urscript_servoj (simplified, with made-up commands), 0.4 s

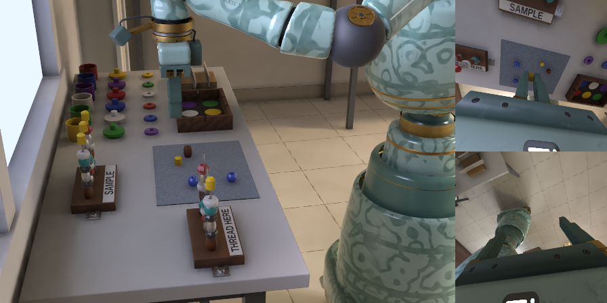R joints 2 120 20 136 -88 90 -157, 334 -307 276, 0 0 -100, 0 -100 0, 110. L joints 67 43 -42 78 111 -134 77, 569 368 129, 1 0 -100, 12 -99 0, 12. Torso joints 282. Camera 501 1329 520, -2 -90 -44, -100 2 -1
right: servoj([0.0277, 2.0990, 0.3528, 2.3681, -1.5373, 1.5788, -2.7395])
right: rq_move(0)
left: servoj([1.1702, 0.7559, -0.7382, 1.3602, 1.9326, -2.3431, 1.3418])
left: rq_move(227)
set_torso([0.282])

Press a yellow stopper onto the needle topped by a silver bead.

right: servoj([0.0257, 2.0998, 0.3532, 2.3687, -1.5381, 1.5772, -2.7377])
left: servoj([1.1675, 0.9143, -0.6474, 1.3148, 2.0215, -2.4102, 1.1978])
left: rq_move(255)
